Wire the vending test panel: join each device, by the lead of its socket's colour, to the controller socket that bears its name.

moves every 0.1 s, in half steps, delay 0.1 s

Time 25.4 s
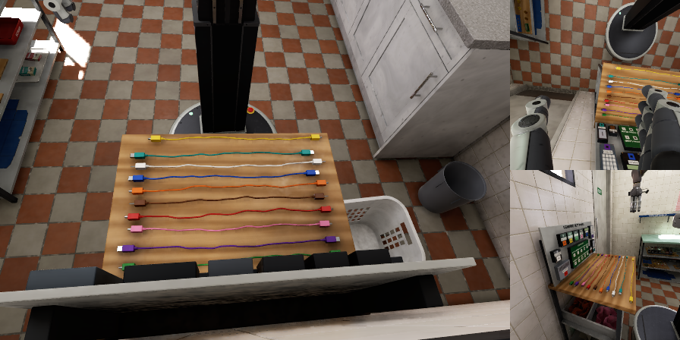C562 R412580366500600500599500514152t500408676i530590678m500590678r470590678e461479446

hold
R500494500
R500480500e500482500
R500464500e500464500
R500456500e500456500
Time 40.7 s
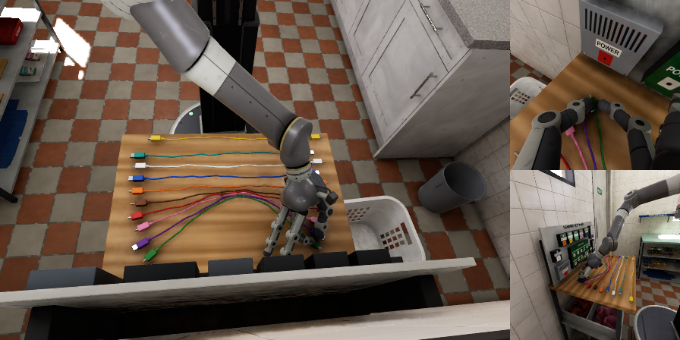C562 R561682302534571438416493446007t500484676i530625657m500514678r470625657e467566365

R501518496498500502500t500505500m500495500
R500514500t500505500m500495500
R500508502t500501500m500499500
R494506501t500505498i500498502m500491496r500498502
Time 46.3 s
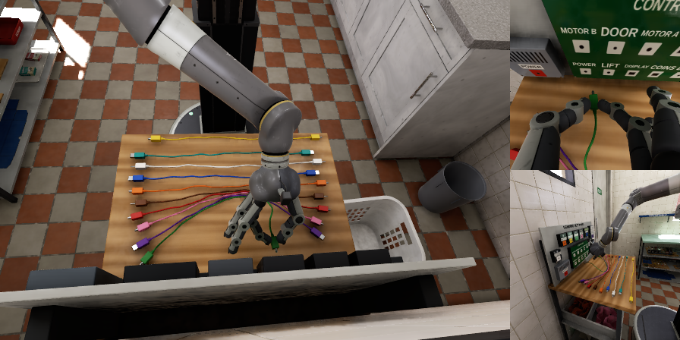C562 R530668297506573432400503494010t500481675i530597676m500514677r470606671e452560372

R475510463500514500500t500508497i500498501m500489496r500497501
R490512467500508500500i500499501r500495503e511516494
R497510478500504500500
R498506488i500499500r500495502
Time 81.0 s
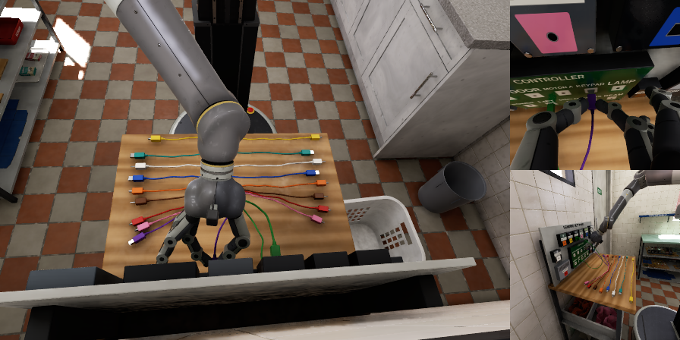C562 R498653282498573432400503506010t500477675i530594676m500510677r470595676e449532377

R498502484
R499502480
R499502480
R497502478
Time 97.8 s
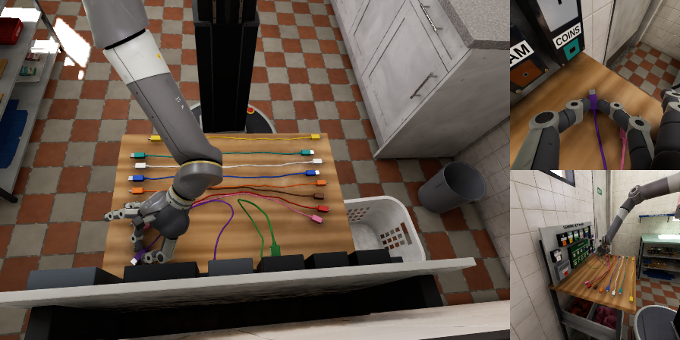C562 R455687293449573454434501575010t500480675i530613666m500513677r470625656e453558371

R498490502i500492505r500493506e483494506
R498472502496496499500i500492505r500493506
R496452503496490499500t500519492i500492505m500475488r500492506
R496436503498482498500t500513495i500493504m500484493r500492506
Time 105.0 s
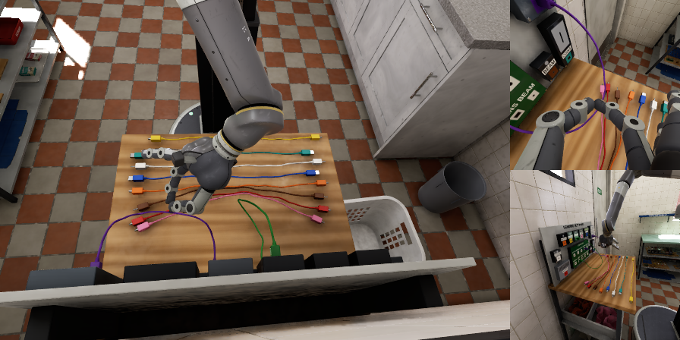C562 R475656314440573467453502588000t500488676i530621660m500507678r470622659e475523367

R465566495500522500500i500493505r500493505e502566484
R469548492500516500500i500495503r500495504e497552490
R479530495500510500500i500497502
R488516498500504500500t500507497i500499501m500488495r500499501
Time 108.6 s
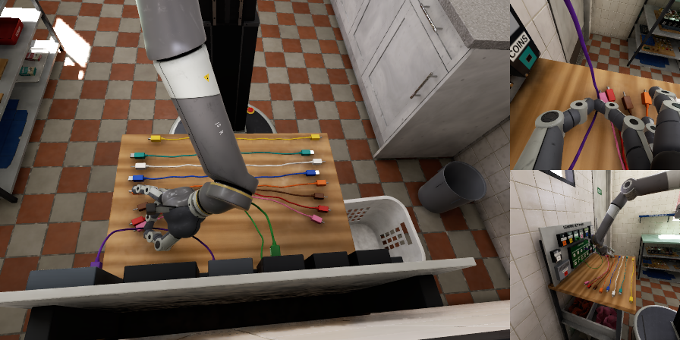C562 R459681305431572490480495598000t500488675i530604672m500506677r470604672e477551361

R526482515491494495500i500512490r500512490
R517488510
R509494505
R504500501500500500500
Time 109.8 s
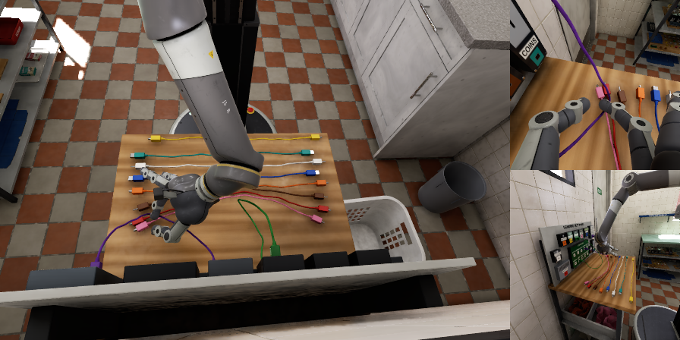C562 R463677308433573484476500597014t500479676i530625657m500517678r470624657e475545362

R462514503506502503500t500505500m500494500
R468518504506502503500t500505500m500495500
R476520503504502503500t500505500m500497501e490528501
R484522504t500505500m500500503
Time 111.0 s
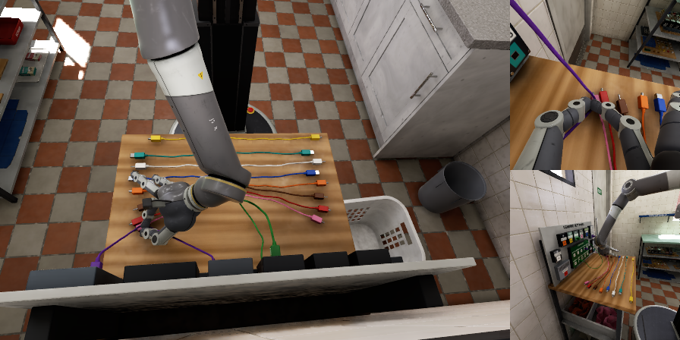C562 R455684309431571490478493597000t500482679i530625657m500499676r470624657e474552362

R508510513
R506506511t500510497m500503501
R504498512t500510496m500498499r500500501
R510490517499500496500t500505496m500503500
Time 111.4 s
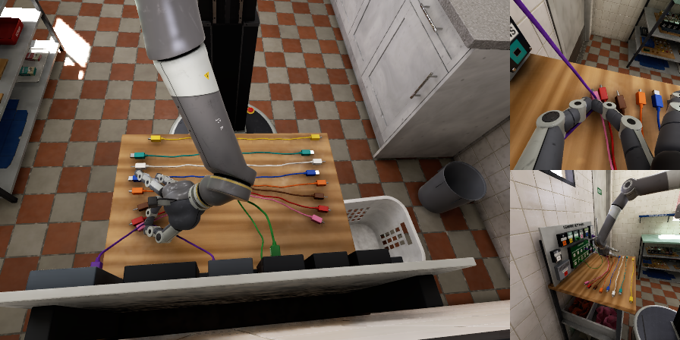C562 R458684309430571490478493597000t500484679i530625657m500502677r470624657e476552361

R519482520495500495500t500497497m500512501
R529478520491500495500t500491498m500518501
R535478522491498495500t500491499m500519502e499466504
R531482518493500495500m500518502
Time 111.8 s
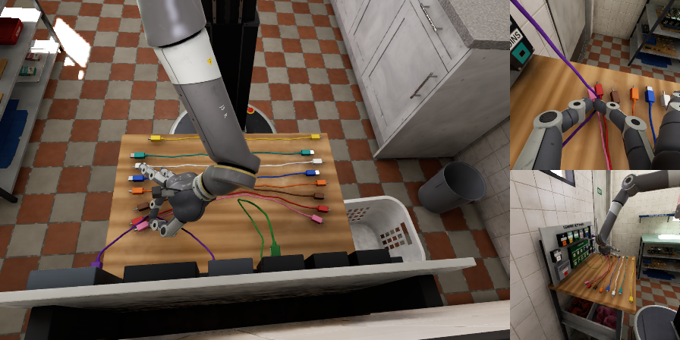C562 R460680312432572488478496597000t500484676i530625657m500507676r470625657e476545362

R520488514495500495500m500516502
R513496510497500496500m500515502
R507500507m500514503
hold
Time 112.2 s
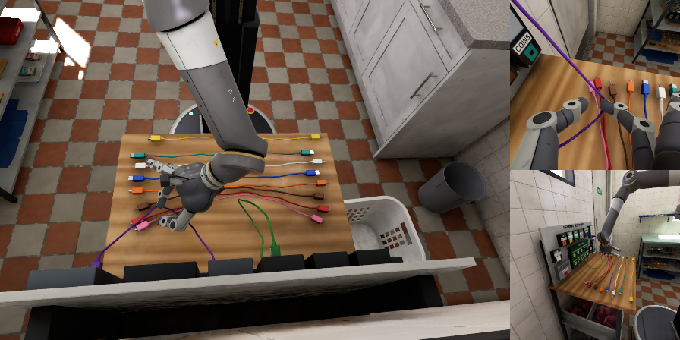C562 R466676315434573483477502597021t500476676i530625657m500520676r470624657e476541362

Rm500512504
R503506504m500512504
R494510501m500512504
R484514498500500498500
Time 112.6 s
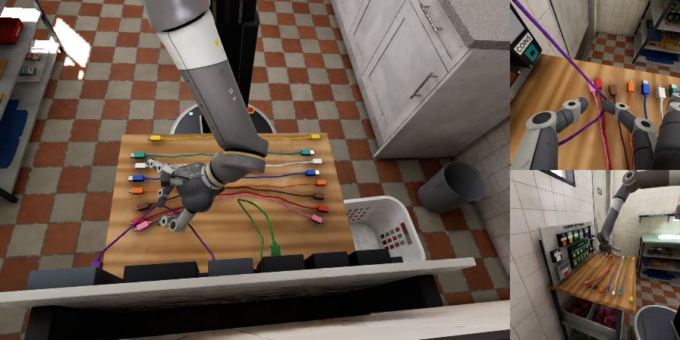C562 R466676315434573483476502597023t500476676i530625657m500522677r470624657e476541362

R469522494500498498500
R456530490500496498500m500511504
R454534490500496498500e471530506
R461538495m500516505e474534505
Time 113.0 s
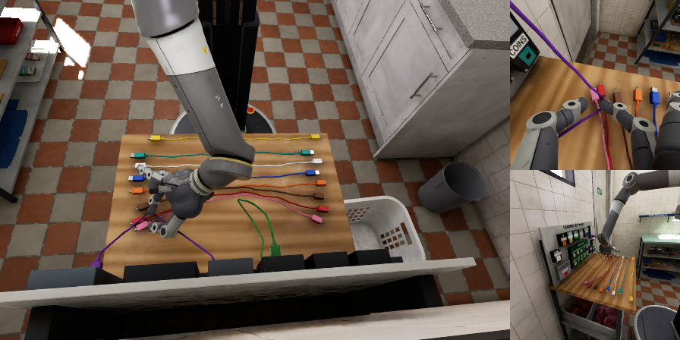C562 R459680311435573481474502597017t500476676i530625657m500516676r470624657e473544363

R472538502500498500500m500521507e488532502
R481538509m500527508e492532501
R483532510m500533510e496524501
R484528514t500505500m500519510e496520501
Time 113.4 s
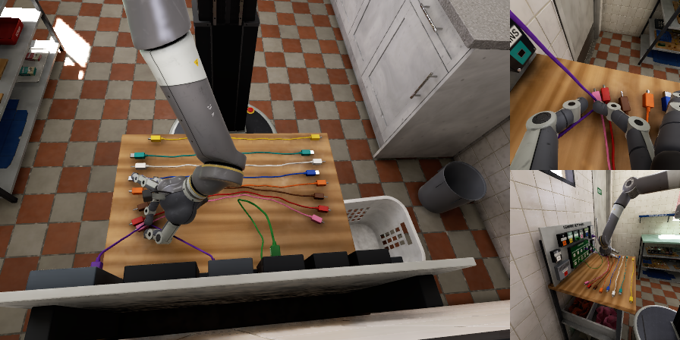C562 R456685309435573479473503596006t500475676i530625657m500505670r470624657e471549363

R486528516m500512509
R486526518t500505500m500511509
Rt500506500m500512510
Rm500513510
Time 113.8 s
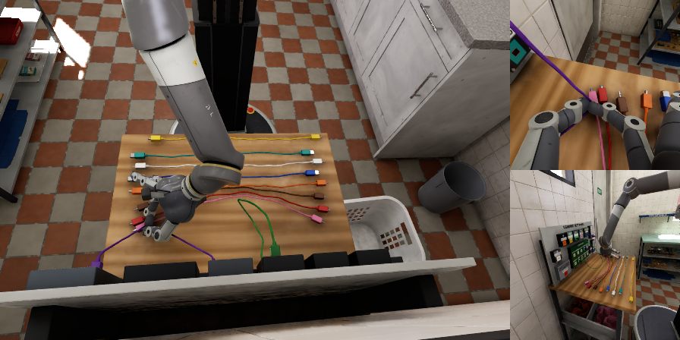C562 R455686311435573480473502596000t500478676i530625657m500498668r470625657e470550363

Rt500502499m500513510
Rm500513510
Rm500512510
hold
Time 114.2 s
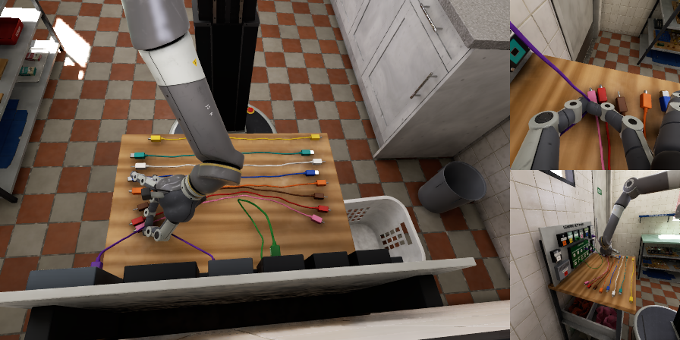C562 R455686311435573480473502596000t500477677i530625657m500494668r470625657e470550363

Rt500503499m500513510
Rt500503499m500512510
hold
Rt500503499m500512510
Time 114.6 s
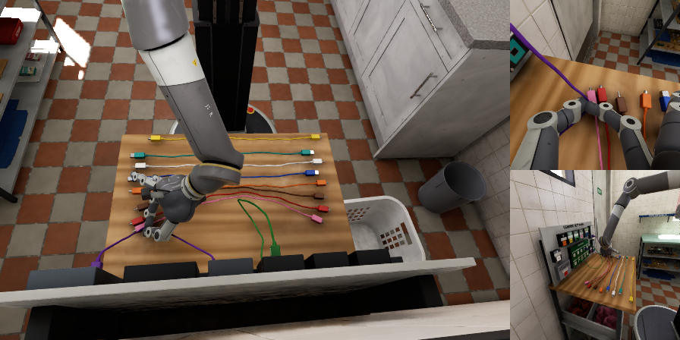C562 R455686311435573480473502596000t500475677i530625657m500492668r470625657e470550363

R493518507m500512510
R499510504m500512510
R504500503t500506498m500514508
R506490503t500514495i500497502m500504503r500497503
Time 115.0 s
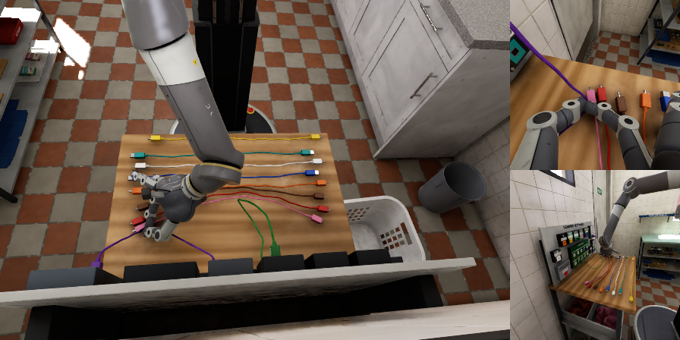C562 R456686311435573480473502596000t500474677i530625657m500491670r470625657e470549363

R511484505t500521492i500494505m500493497r500494506
R519490504t500523491i500490508m500487493r500492507
R522500501i500492506r500491507
R518514500i500494504m500485492r500492506
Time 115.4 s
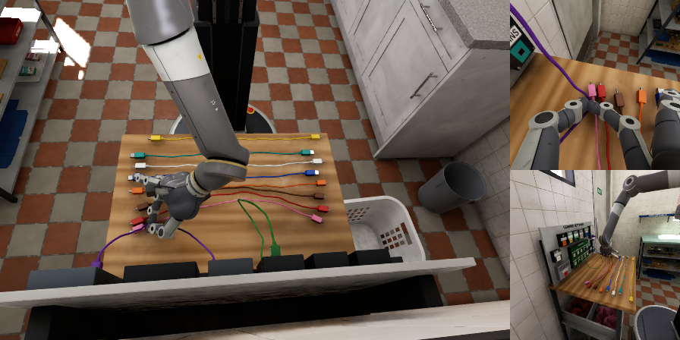C562 R459684312435574480473502596000t500478676i530614666m500495672r470619662e472547363

R510520501i500498502r500492506
R504518501r500492505
R503516504t500519492i500504497m500488494r500494504
Rt500511495i500507495m500501500r500498501
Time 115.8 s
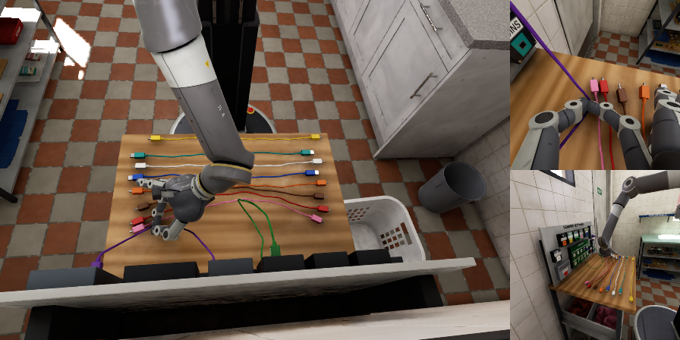C562 R460686311435573481473501596000t500478676i530608670m500494671r470615665e474549362

R503514504t500500498i500510493m500521505r500504497
Rt500495499i500511492m500530507r500505496e494512501
Ri500508494m500533508r500506495
Ri500505495m500535509r500505496
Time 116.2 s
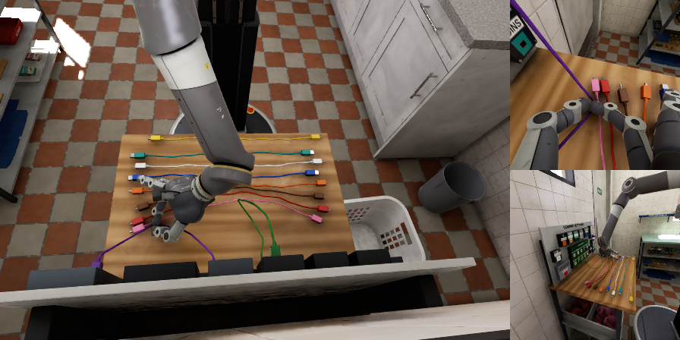C562 R461686311434573480472501596002t500477675i530618663m500503671r470619662e474550362

Ri500505495m500535509r500506495
Rm500537509r500505495
Ri500505496m500538509r500502498
Rt500499501m500539509
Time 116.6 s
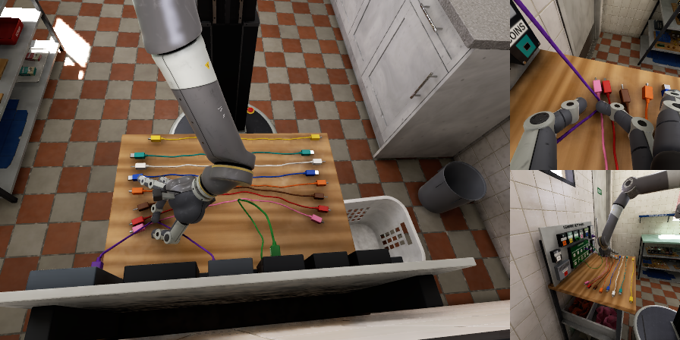C562 R461685310434572479472503596015t500473675i530619662m500512672r470624657e474550362

Ri500505496m500541509
Ri500504496m500543509
Rm500544508
Rm500546508
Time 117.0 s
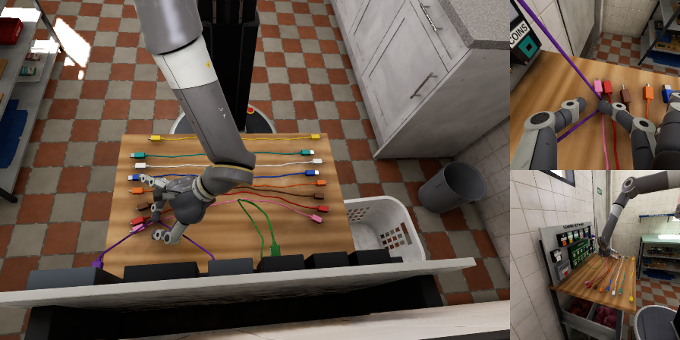C562 R461685309434572479472503596019t500473676i530624658m500515673r470623658e474550362

Ri500501499m500548508
R498518518t500503499m500519507r500501499
R497514521t500510497i500496504m500498502r500499501
R499504520t500517494i500493506m500486496r500495504
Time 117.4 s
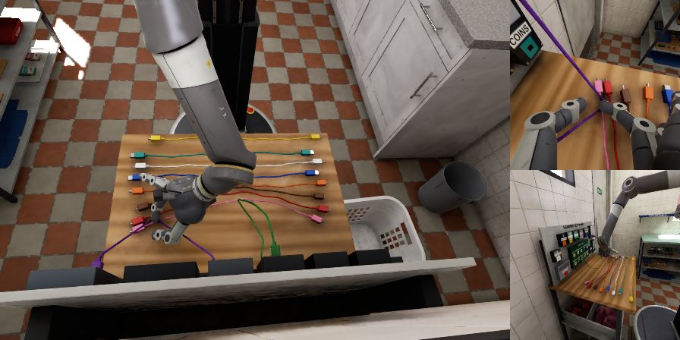C562 R461684310434572479472503596018t500474676i530625657m500515674r470623659e474549362

R504486516t500517494i500493506m500487496r500492507
R511468511t500495502i500503498m500519508r500503497
R519460508m500525509
R523466505m500519507e504476501
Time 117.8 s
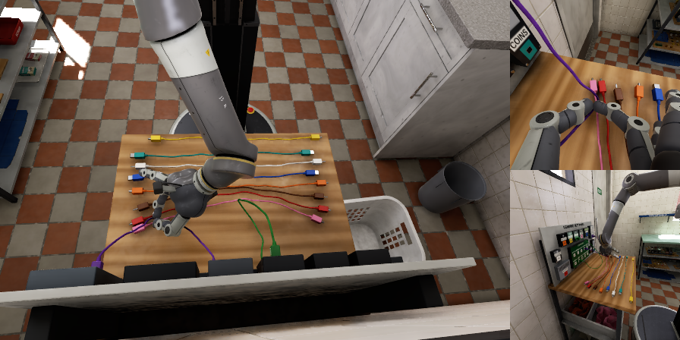C562 R463680312435573480473502596006t500483673i530621660m500512675r470619662e474545363

R512484502m500506501e500490502
Rm500499499
Rm500498499
hold
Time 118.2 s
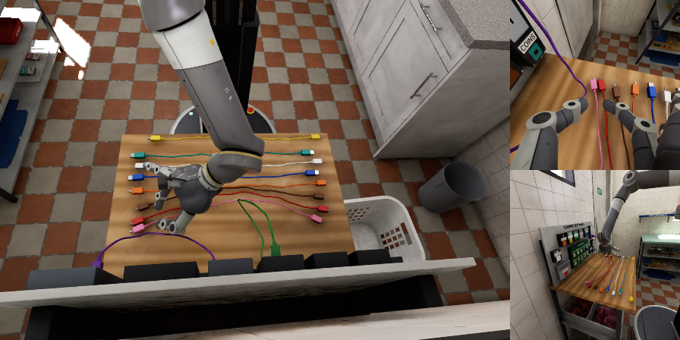C562 R465677313435573480473502596025t500476676i530624657m500524678r470624657e474541363

hold
hold
hold
hold
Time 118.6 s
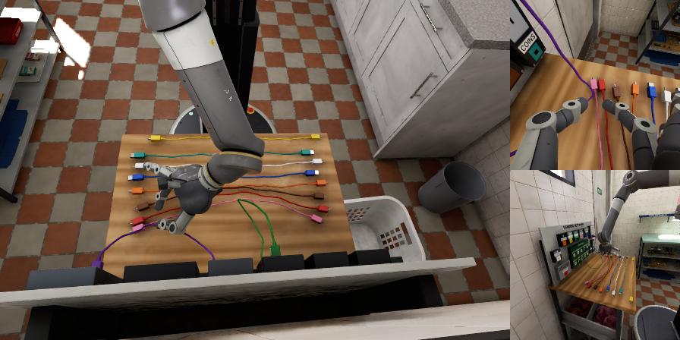C562 R465677313435573480473502596024t500475676i530625657m500523678r470624657e474541363

hold
hold
hold
hold
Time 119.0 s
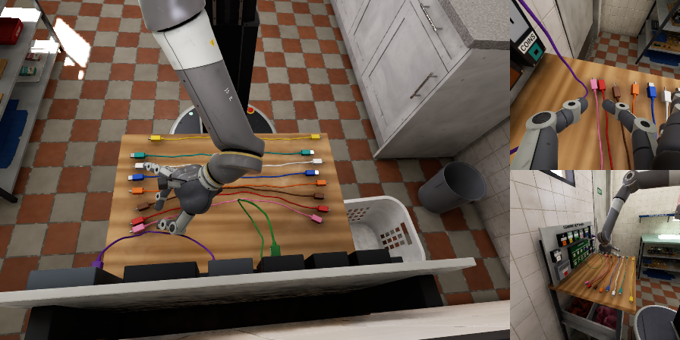C562 R465677313435573480473502596024t500475676i530625657m500523678r470624657e474541363

hold
hold
hold
hold
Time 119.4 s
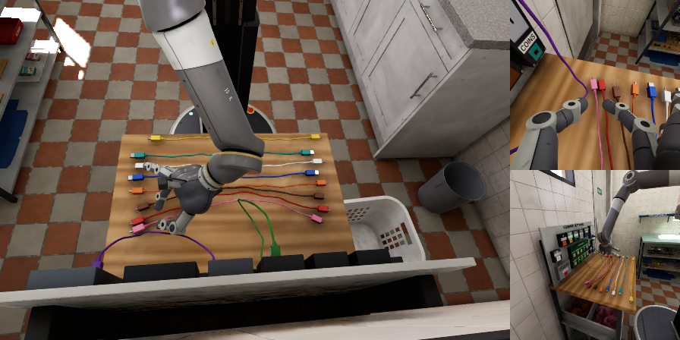C562 R465677313435573480473502596024t500475676i530625657m500523678r470624657e474541363

R504494501
R509488505
R515482508
R518478514504500501500t500504500m500496500
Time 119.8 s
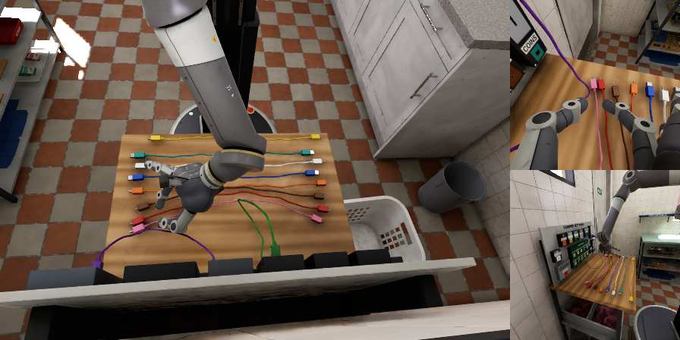C562 R466675314435573480473502596024t500475676i530625657m500523678r470624657e475540363

R514476526509500505500t500505500m500495500
R503480540515500508500t500505500
R489488554521500509500t500501500m500499500e502490502
R476496560524502511500t500505498i500497502m500493497r500498502e498502500
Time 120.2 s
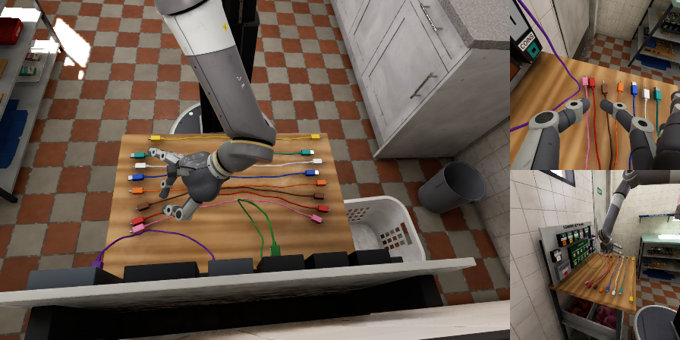C562 R468670321432572486473493596016t500480676i530625657m500519678r470624657e478535363

R463506557522502511500t500503500i500501500m500497500r500501500e492506501
R458514548517502508500t500505500m500496500e486512502
R448524537511502505500i500502499e478518503
R443530526504500503500t500504501m500497501e469520506
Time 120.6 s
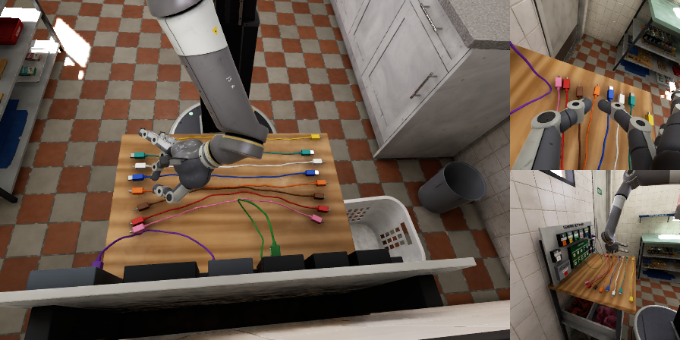C562 R460672333428569497474477594008t500483676i530625656m500515677r470625657e475536363

R442532518t500504500m500496500
R445532511t500505500m500496500
R457528496t500505500m500495500
R473522479t500504500m500496500
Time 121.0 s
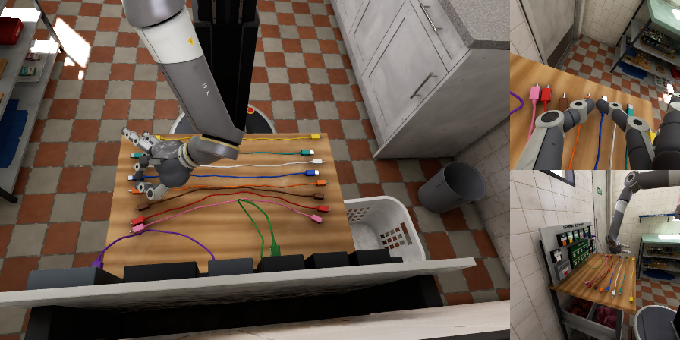C562 R447679336427568498475476594000t500488676i530625657m500511678r470624658e469541365

R489514461t500501499m500498499
R503508449t500509496i500498502m500487494r500498501e505524495
R513504446t500504498i500491508m500494497r500491507e507524495
R518502449m500496499r500493506
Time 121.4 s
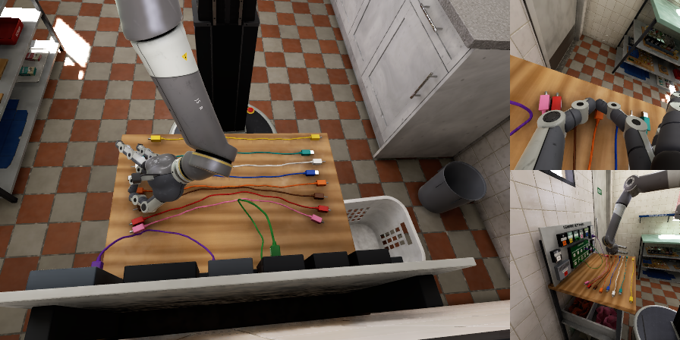C562 R446682327427568498475476594000t500490675i530624658m500509677r470621660e469546364

R522500455t500503499m500496499
R525498456i500498502
R521498463
R518498469t500503499m500496498r500501499
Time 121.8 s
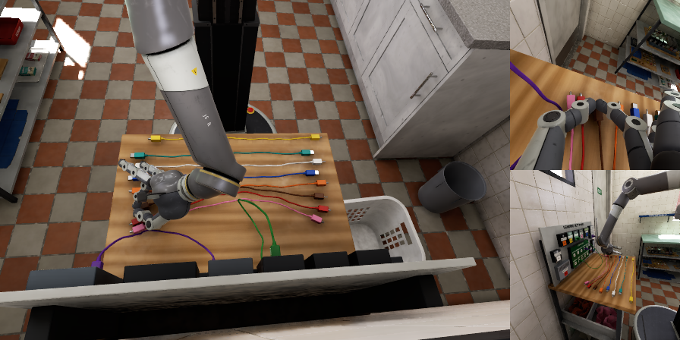C562 R450682317427568498475476594000t500490676i530617664m500509678r470616665e473550362

R512498480
R508498487
hold
Rt500502499
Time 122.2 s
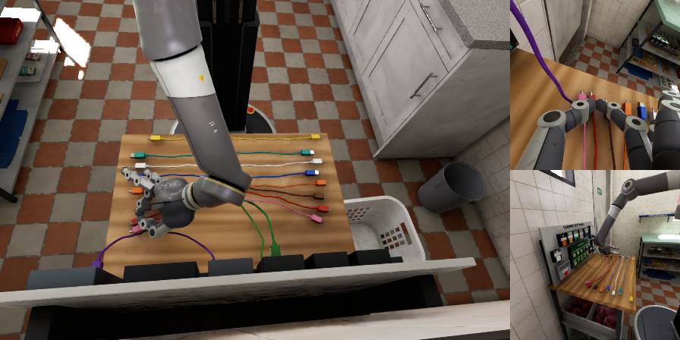C562 R453682313427568498475476594000t500490676i530615665m500510678r470613667e476552362

hold
R500500500
Rm500497499
R495502495
R491506489
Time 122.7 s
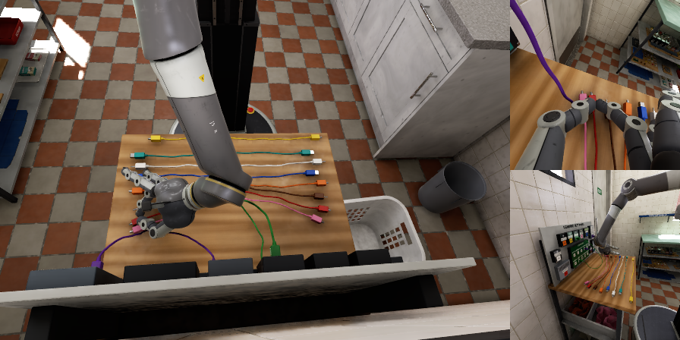C562 R453682312427568498475476594000t500490676i530615665m500510678r470613667e476552361

R488508487e492516501
R489510489
R493510493t500509496i500502498m500487494r500504497
R498512498t500515493i500500499m500476488r500502498
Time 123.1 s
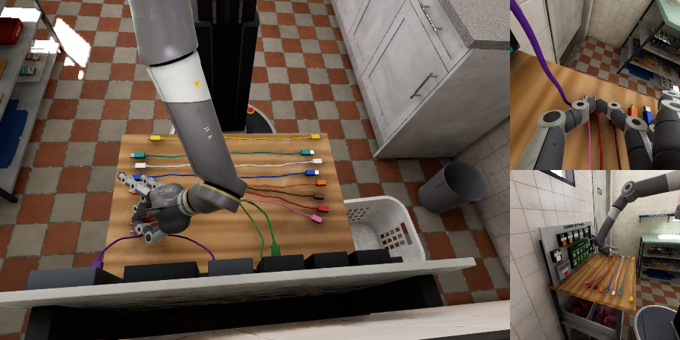C562 R450683310427568498475476594000t500491675i530615666m500510678r470613667e475555362

R501510496t500517492i500498502m500472485r500499501
R505510489t500517492i500498502m500471485r500496503
R506508481i500498501m500471485r500497502
R509508475t500515493r500497502
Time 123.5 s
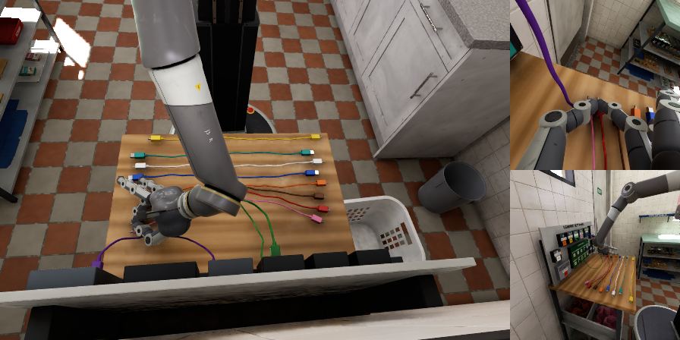C562 R451684308426568498475476594000t500494674i530611668m500510678r470611668e476557362

R509508475i500498501
R504508483r500498501
R501498492t500513493m500474487
R502494500498500498500t500510495i500506496m500478489
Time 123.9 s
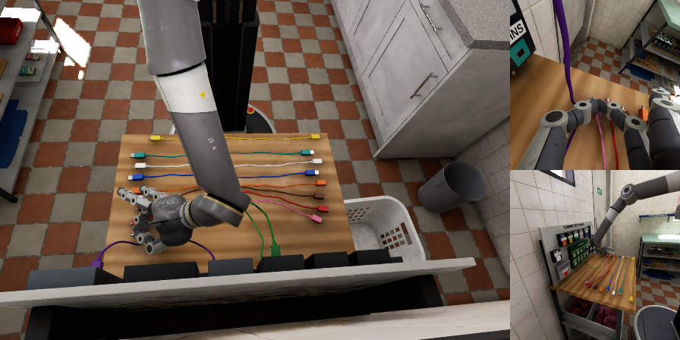C562 R452684303427568498475476594000t500495674i530603673m500509678r470608670e478560361

R508490501491500495500t500503497i500506496m500486493r500505497
R515488504483500492500t500491500i500513491m500501498r500512491e480464505
R521490507476500489500t500483502i500519486m500512500r500516488
R523496507474500489500t500484502m500513501
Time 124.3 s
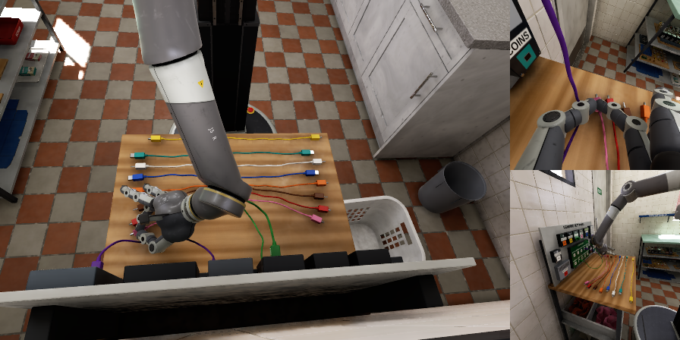C562 R455682304430571491474486596000t500490674i530609670m500510677r470614666e476555361

R521498505479500491500i500511491m500511501r500510492
R515498504485500492500r500505496
Ri500505496r500503497
R500500500
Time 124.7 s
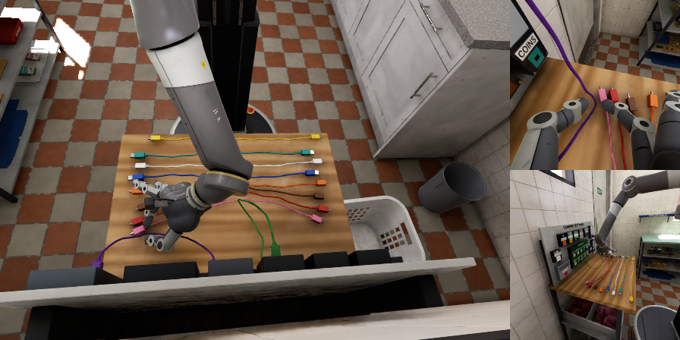C562 R459681305434573481473502596022t500476676i530621661m500522678r470624658e474548362

Rr500502498
hold
hold
hold
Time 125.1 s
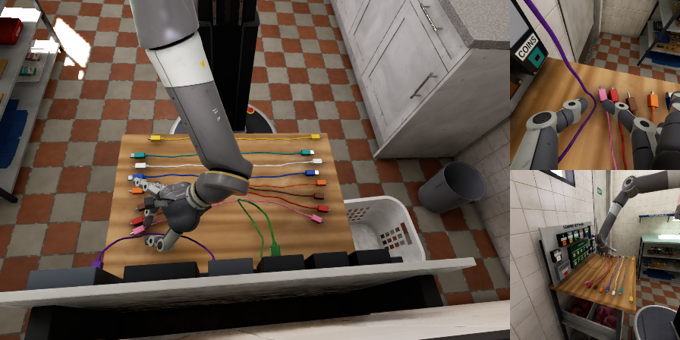C562 R459681304434573481473501596023t500476676i530625657m500522678r470623659e474548362

hold
hold
hold
hold
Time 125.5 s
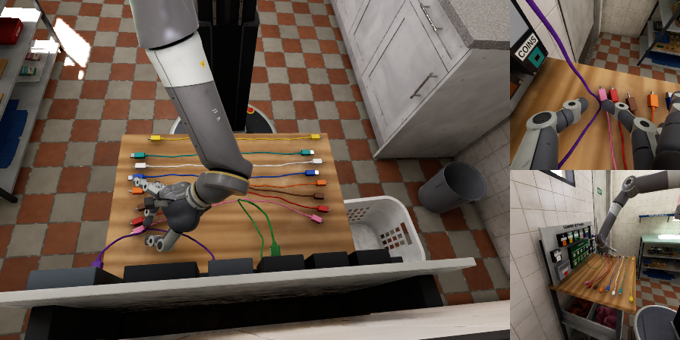C562 R459681304434573481473501596023t500476676i530625657m500522678r470623659e474548362

hold
hold
hold
hold
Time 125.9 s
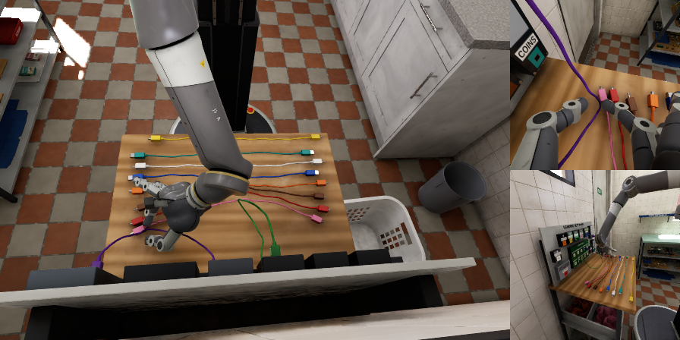C562 R459682304434573481473501596023t500476676i530625657m500522678r470623659e474548362

hold
hold
hold
R506494503
R513484504
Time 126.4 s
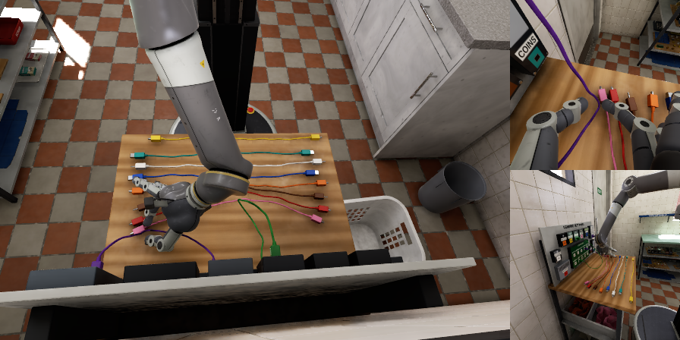C562 R459681305434573481474501596023t500476676i530625657m500522678r470623659e474548362

R523472507
R532464510
R536460515e510468501
R533464524502498502500t500505500m500496500r500502498
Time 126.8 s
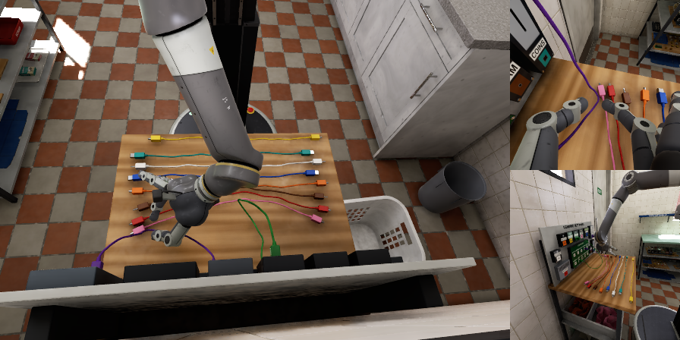C562 R464675306435573481473502596023t500476676i530625657m500522678r470623659e476542362

R519472540508494503500t500506500m500495500
R507484556515490506500
R497492569517486508500t500502499m500498499r500502498e501480504
R492496576517484510500t500508497i500496503m500489496r500500499e497484504
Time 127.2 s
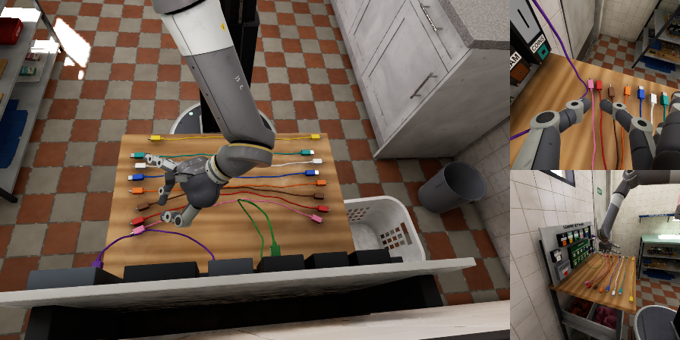C562 R468669317433572482467494594014t500481676i530625657m500518678r470622659e477535363

R483504573517486508500t500503499i500499501m500496499r500502498e491488505
R476512564515490506500t500508497i500495504m500489496r500500499e490500503
R464526547509494505500t500511496i500492506m500485494r500498502e482514502
R456538532504498501500t500497501i500502498m500505502r500503497
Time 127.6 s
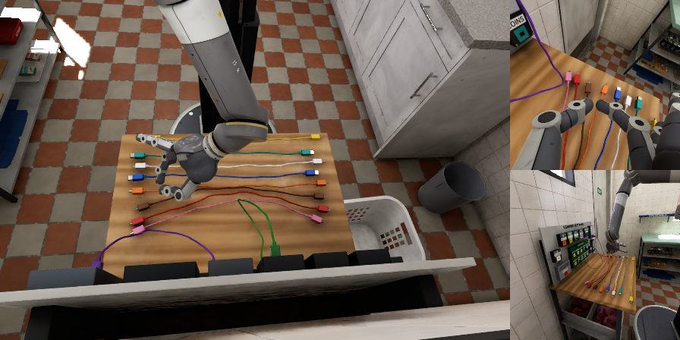C562 R464671332431571483459481589000t500486674i530622660m500509675r470619662e475532364

R451542523r500508493
R453542514r500506494
R469534496m500504502r500504496
R487526478t500498501r500501499
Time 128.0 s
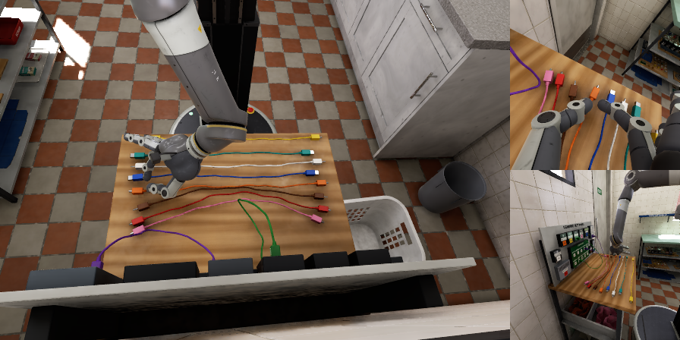C562 R453680336431571484459480589009t500483675i530624657m500515677r470623658e470539365

R503518459e501526496
R511514448e509530493
R515510446e515524492
R517508447500498500500e511520494
